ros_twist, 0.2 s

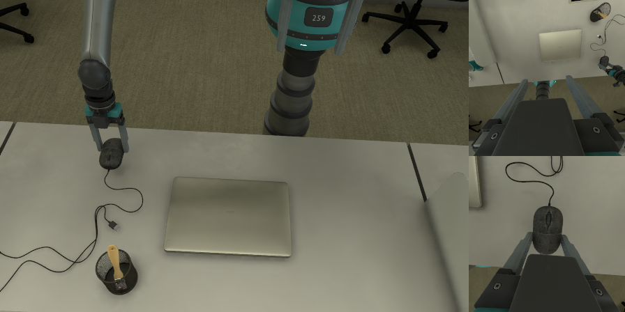R 277 -512 68, 17 1 -99, 0 -100 -1, 59. L 393 -79 520, 0 0 -100, 0 -100 0, 80. Camera 880 -196 880, -59 1 -81, -3 100 4

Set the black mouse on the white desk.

right_twist: {linear: {x: -0.064, y: -0.114, z: -0.131}, angular: {x: 0.00, y: 0.00, z: 0.00}}
right_gripper: {position: 0.055}
left_twist: {linear: {x: 0.000, y: 0.000, z: 0.000}, angular: {x: 0.00, y: 0.00, z: 0.00}}
left_gripper: {position: 0.080}
